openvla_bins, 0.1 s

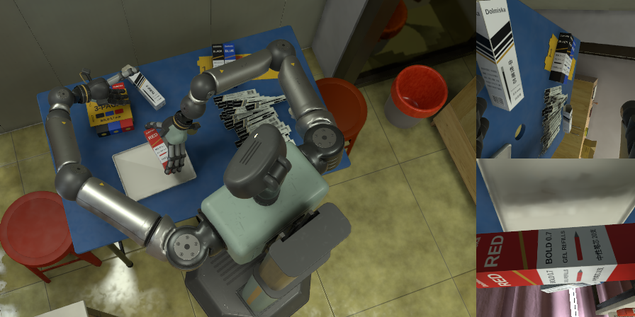R -256 -31 1731, -52 54 66, 52 82 -26, 126, tips 0 -89 136, 23 88 138, 0 88 137, -23 83 140. L -364 -247 1755, 78 -27 57, 40 -48 -78, 126, tips 0 76 145, 23 -74 147, 0 -74 147, -23 -74 147. Base. Camera 1734, 5 -33 -94

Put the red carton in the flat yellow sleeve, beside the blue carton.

141 113 133 128 130 133 255 128 128 128 128 128 128 128 128 128 128 128 128 128 128 128 128 128 128 255 128 128 128 128 128 128 128 128 128 128 128 128 128 128 128
